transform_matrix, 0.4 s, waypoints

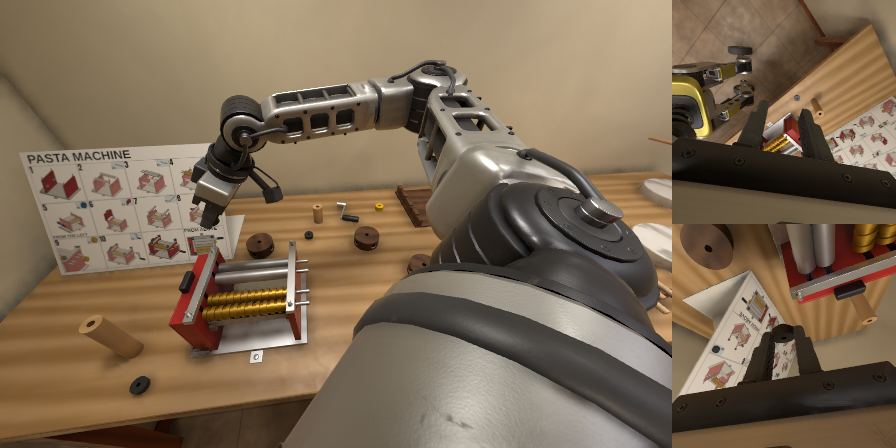R 491 -183 1040, 44 33 -84, -59 80 1, 24. L 359 215 1267, 0 0 -100, 98 -17 0, 37. Base. Head -52 42. Camera 91 -66 1325, 45 -59 -67, -79 -61 0
right matrix: -0.675 -0.594 0.437 0.491 -0.495 0.804 0.329 -0.183 -0.547 0.005 -0.837 1.040; gripper: 0.024
left matrix: 0.174 0.985 0.002 0.359 0.985 -0.174 0.001 0.215 0.001 0.002 -1.000 1.267; gripper: 0.037
base: 0.000 0.000 0.000
head: -0.915 0.735

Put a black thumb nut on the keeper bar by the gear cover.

right matrix: -0.583 -0.701 0.410 0.479 -0.574 0.713 0.402 -0.156 -0.575 -0.001 -0.818 1.035; gripper: 0.015
head: -0.913 0.735
